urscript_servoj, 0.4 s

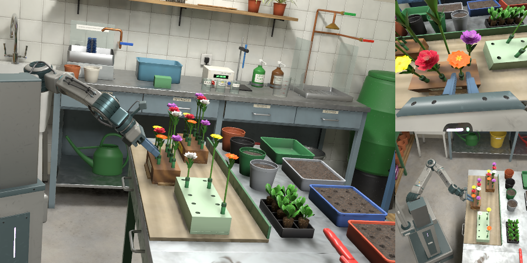R joints 43 76 -95 131 123 60 110, -128 -499 108, -38 -67 -64, -87 49 0, 22. Torso joints 508. Base. Camera -1358 470 637, 70 -66 -27, -65 -75 13
servoj([0.7574, 1.3277, -1.6618, 2.2905, 2.1461, 1.0468, 1.9131])
rq_move(204)
set_torso([0.508])
set_base([0.000, 0.000, 0.0000])

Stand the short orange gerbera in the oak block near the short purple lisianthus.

servoj([0.6477, 1.2371, -1.8546, 2.3477, 1.9296, 1.0728, 1.9670])
set_base([0.000, 0.000, -0.0001])
